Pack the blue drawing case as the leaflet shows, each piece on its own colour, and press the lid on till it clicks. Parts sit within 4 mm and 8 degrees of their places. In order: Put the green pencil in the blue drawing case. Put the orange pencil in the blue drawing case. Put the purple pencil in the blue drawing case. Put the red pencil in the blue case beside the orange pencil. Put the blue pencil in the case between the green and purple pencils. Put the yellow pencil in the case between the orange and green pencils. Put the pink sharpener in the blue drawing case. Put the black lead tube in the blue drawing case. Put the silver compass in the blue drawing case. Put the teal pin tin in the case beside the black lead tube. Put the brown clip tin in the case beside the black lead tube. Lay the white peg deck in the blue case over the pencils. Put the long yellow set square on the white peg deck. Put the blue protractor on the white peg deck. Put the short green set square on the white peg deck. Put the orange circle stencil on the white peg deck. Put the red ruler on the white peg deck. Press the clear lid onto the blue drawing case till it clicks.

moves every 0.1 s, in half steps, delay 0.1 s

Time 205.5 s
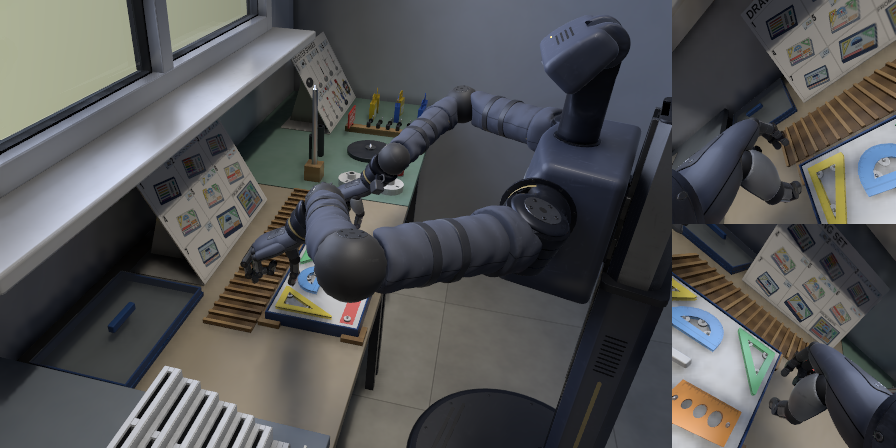C531 R510686555498600500403499524022t515521625i515573625m506543574r490540566l478539559e587624609 L475676487500600500598500482054t515488624i523420625m506417625r490460566l479461560e509608403

R453508597e525500516 Lt500491500i500510500m500512500
R453508597e517502510 Lt500491500i500505500m500505500
R454508594500502502500e510500506 Lt500497500i500503500m500505500
R454508592 L500500500t500497500i500501500
R458510585 Lt501498499i500503499m500503499
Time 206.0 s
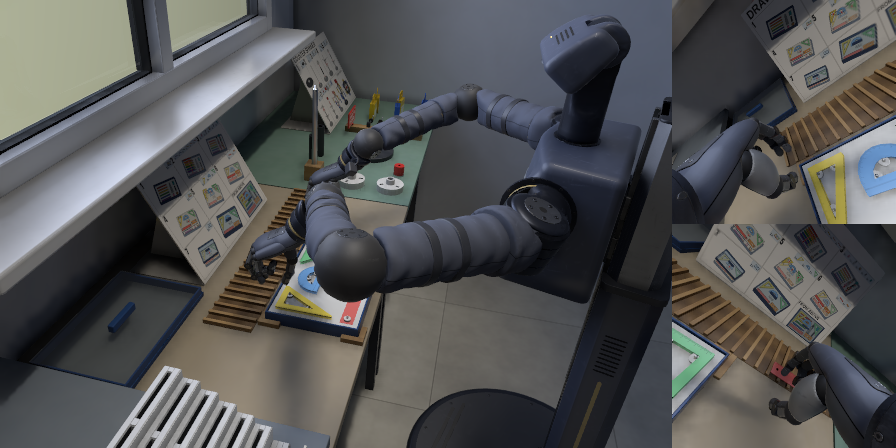C531 R497688581498600500403498525023t515520625i515573625m506543574r490540566l478539559e592624613 L475676487500600500598500482030t515476625i523432625m506430625r490460566l479461560e509608403

R465510571 Lt501493499i500504499m500504499r500500497l500500497
R474512550 Lt500499500i500499500m500501500r501500500l501500500
R484516527 Li500498501m500499501r500500501l500500501
R495516512 Lr500500502
R499508504502500501500 Lm500499500
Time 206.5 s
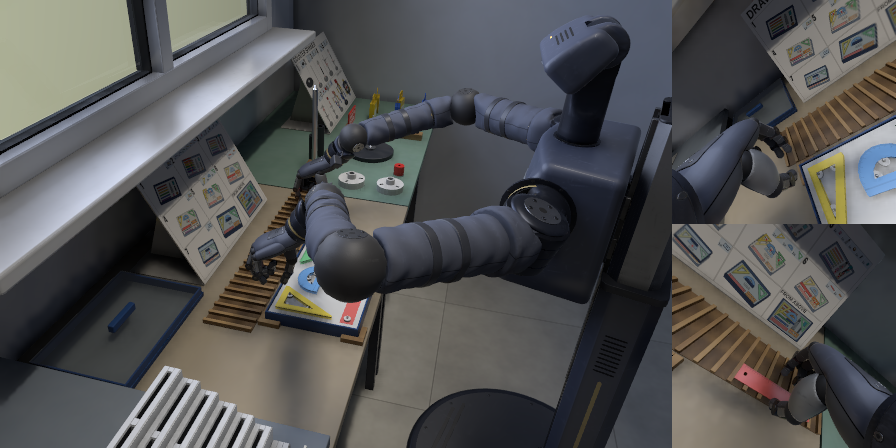C531 R490692596498600500403498525023t515520625i515573625m506543574r490540566l478539559e591627611 L475676487500600500598500482026t515474624i523432625m506433625r490460566l479461559e509608403

hold
hold
hold
hold
R502506500500502500500
R501510498
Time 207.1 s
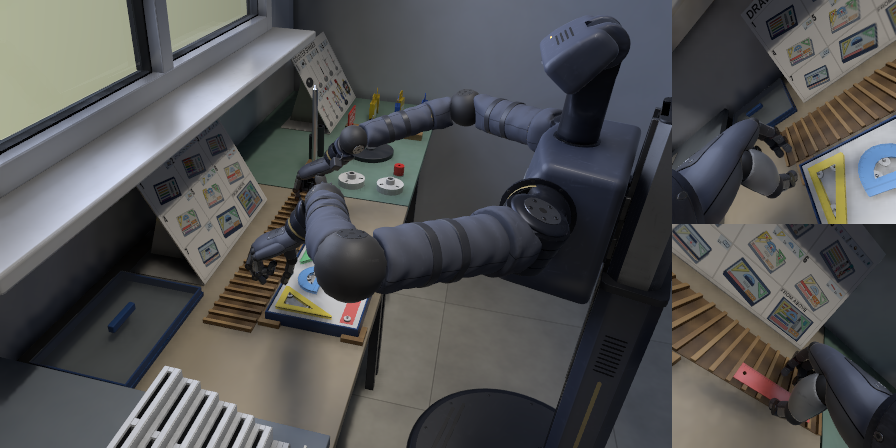C531 R490693596497600501403497525023t515520625i515573625m506543574r490540566l478539559e591627611 L475676487500600500598500482027t515474624i523432626m506432625r490460566l478461560e509608403

R501516498
R500520498
R500522498e497506497
R502518500e498502499
R500514500
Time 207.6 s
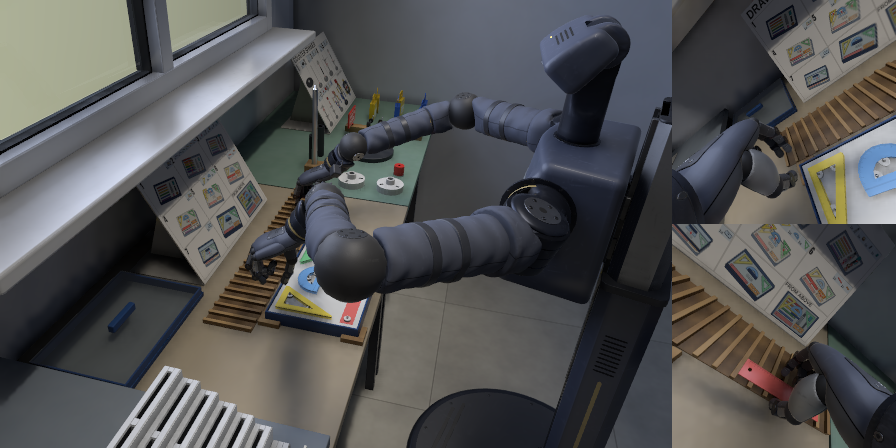C531 R490698596498600501403497526023t515520625i515573625m506543574r490540566l478539559e590629611 L475676487500600500598500482027t515474624i523432626m506432625r490460566l478461560e509608403

R500510500 L500498500
hold
hold
R500500500
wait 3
Rt500505500i500497500
Rt500506500i500496500
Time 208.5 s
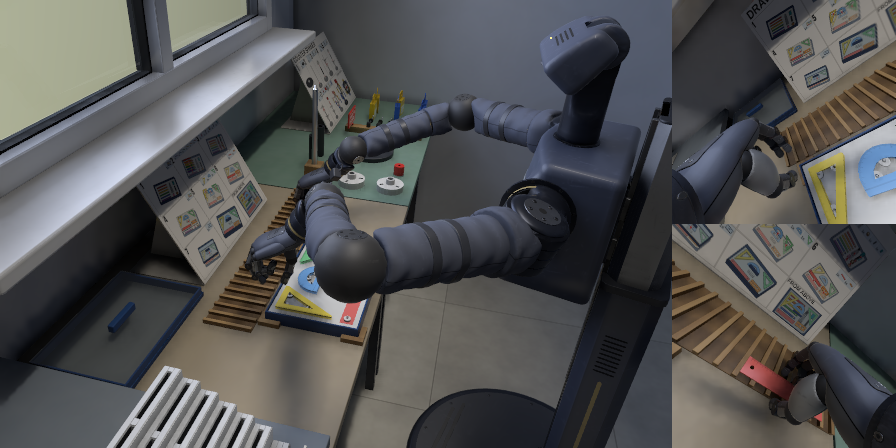C531 R490700596498600501403497526023t515520625i515573625m506543574r490540566l478539559e590630610 L475676487500600500598500482027t515474624i523432626m506432625r490460566l478461560e509608403

hold
Rt500505500i500496500
Rt500504500
Rt500505500i500496500
Rt500501500i499500500
Rt500505498i500496499m500500499r500500499l501500499
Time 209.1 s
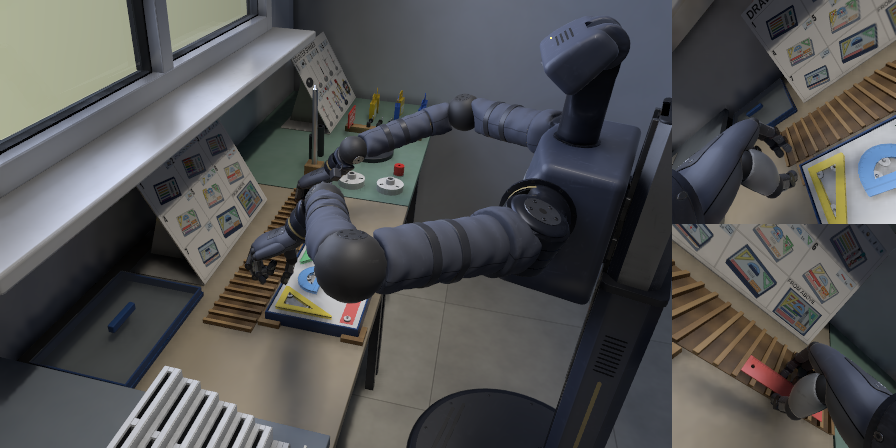C531 R490700596498600501403497526013t515528625i516569625m506543574r490540566l478539559e590630610 L475676487500600500598500482027t515474624i523432626m506432625r490460566l478461560e509608403

Rt501507498i501494499m500500497r500500497l501500497
Rt500508498i501492499
Rm500500497r500500497
Rm500500497r500500497l500500498
Rm500500497l500500498
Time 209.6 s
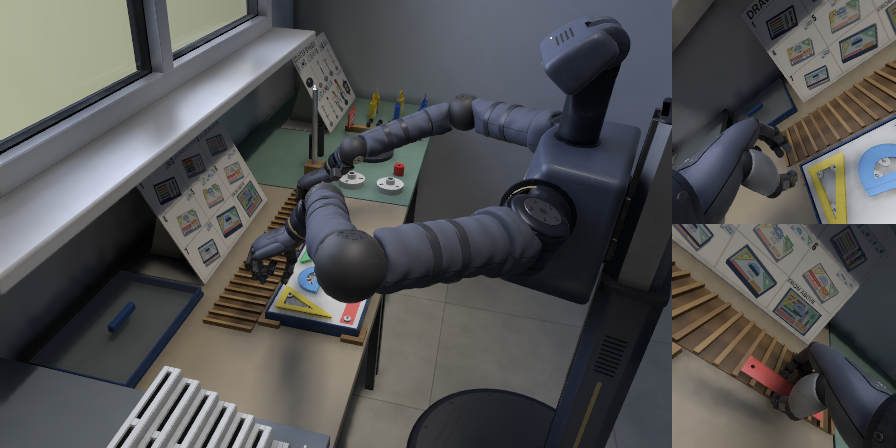C531 R490699596498600501403497526012t515528624i516567626m506543571r490540563l479539557e590630610 L475676487500600500598500482027t515474624i523432626m506432625r490460566l478461560e509608403

Rr500500498l501499500
Rl501499500
Rm500500499
Rl501499500
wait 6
R500492500
R500482500
R501468496
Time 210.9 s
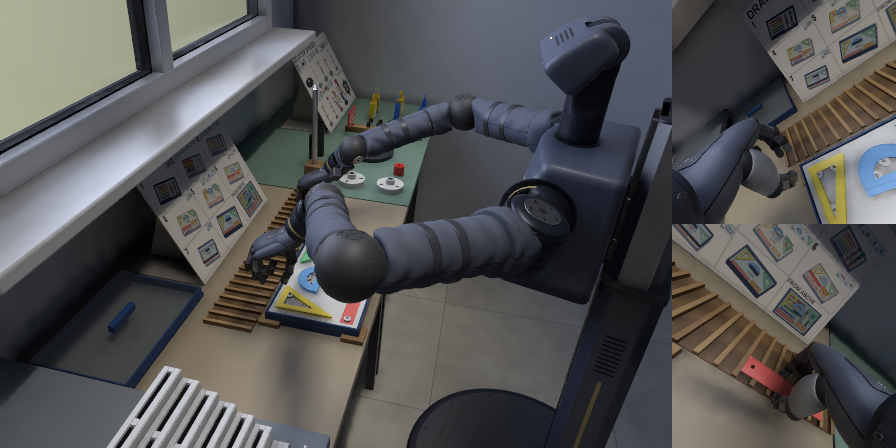C531 R490699596498600501403498526012t515528624i515567626m506543567r490540560l480538555e590630611 L475676487500600500598500482027t515474624i523432626m506432625r490460566l478461560e509608403

R505458486
R511456462
R518462435
R522476418e493486496
R521488414e485486491
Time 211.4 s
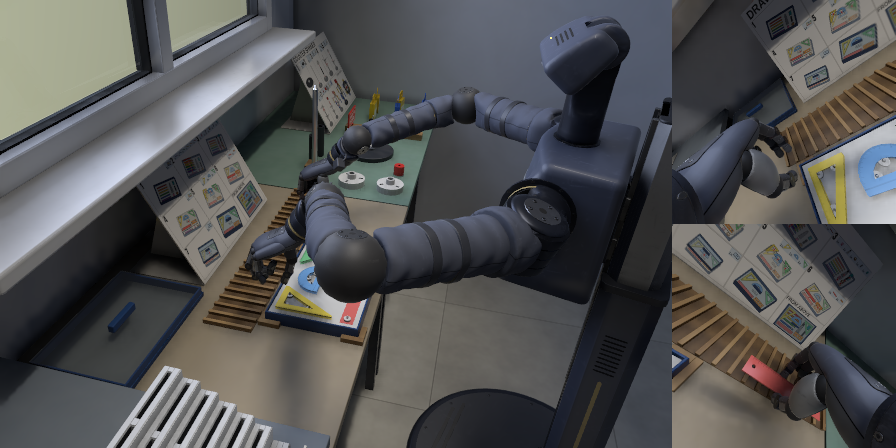C531 R492689587497600501403497526012t515528624i515567626m506543567r490540560l480538555e591626612 L475676487500600500598500482027t515474624i523432626m506432625r490460566l478461560e509608403

R523494412
R523496412
R523494414
R525498411
R523496412
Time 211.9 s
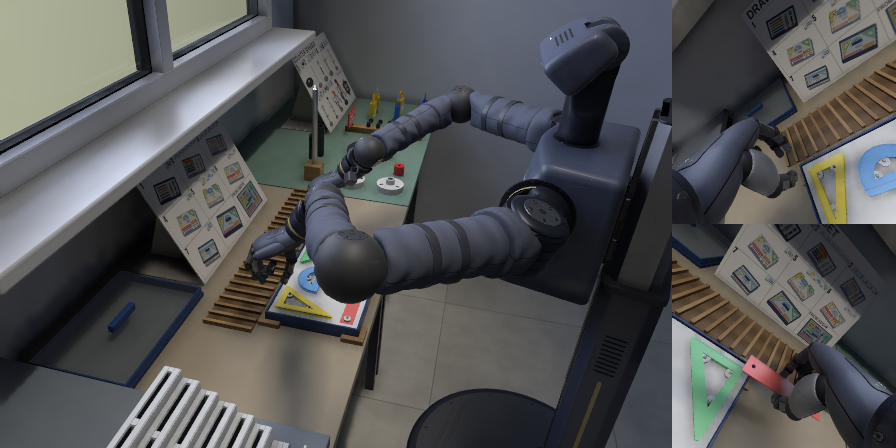C531 R499687563497600501403497526012t515528624i515567626m506543567r490540560l480538555e585624608 L475676487500600500598500482027t515474624i523432626m506432625r490460566l478461560e509608403

R523496414e463496468
R523496414
R523496412
R523496412
R523496414
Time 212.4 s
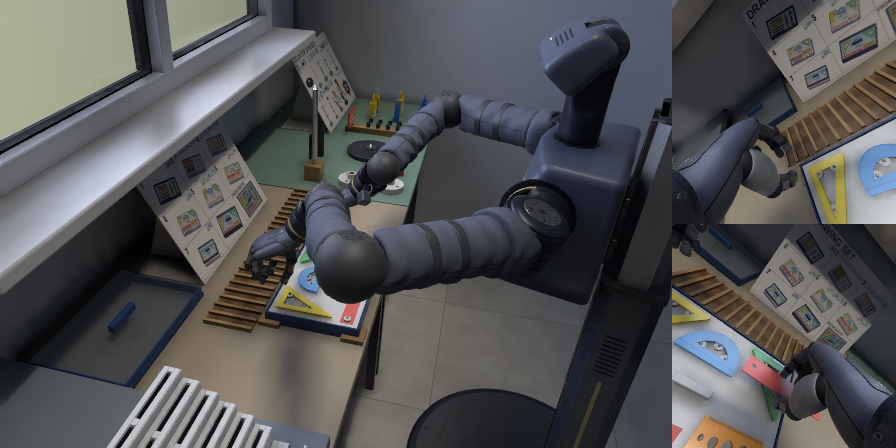C531 R505686539497600501403497526012t515529624i515567626m506543567r490540560l480538555e575625599 L475676487500600500598500482027t515474624i523432626m506432625r490460566l478461560e509608403

R525496413e460504448
R525496411e458498441
R523496412
R523496414
R524500415e469524434
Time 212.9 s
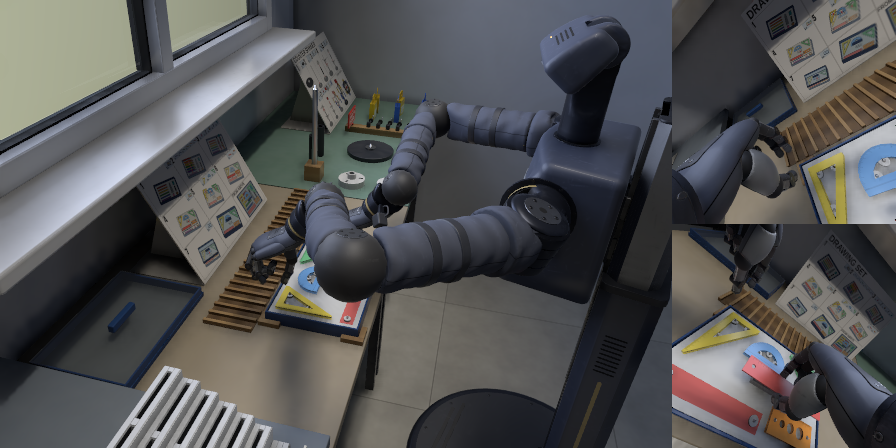C531 R511684515497600501403497526012t515529624i515567626m506543567r490540560l480538555e564626584 L475676487500600500598500482027t515474624i523432626m506432625r490460566l478461560e509608403

R522504418e477554434
R518512431e487566439
R514520449e496560452
R509526471e503548470
R505526488e507538488
